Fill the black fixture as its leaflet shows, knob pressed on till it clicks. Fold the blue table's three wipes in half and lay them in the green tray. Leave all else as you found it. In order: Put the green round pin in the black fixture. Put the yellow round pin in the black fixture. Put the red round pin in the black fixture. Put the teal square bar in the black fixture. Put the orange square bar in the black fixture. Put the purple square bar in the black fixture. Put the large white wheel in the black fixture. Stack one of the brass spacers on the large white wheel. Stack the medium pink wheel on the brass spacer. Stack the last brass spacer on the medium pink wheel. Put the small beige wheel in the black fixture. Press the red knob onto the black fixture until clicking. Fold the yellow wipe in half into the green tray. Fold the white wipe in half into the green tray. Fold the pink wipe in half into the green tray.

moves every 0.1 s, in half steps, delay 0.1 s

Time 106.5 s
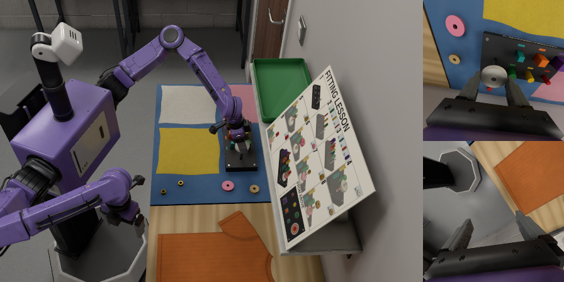C549 R442783409499600500593501462094e367734372 L537817519527596501495500600055e470737579

L500512500
L500512500
L500512500
L500512500
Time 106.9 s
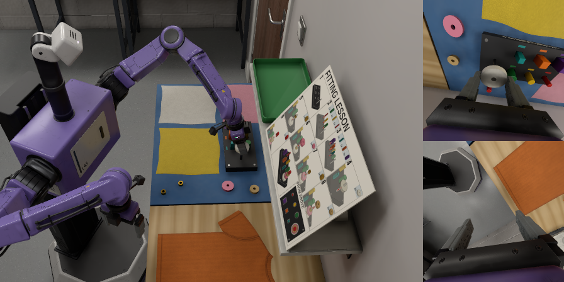C549 R442783409499600500593501462094e367734372 L537819519527596501495500600055e470737578

L500512500
L500512500
L500514500
L500514500e504510501
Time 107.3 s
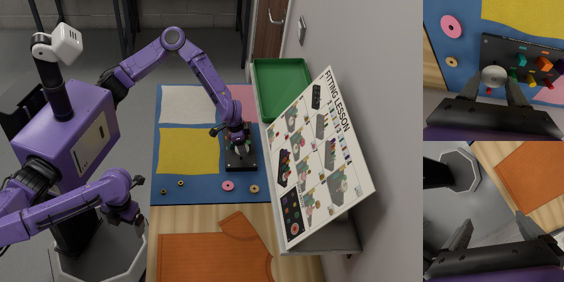C549 R442783409499600500593501462094e367734372 L537821519527596501495500600055e471738578

L500512500e503510503
L500512500
L500512500
L500514500
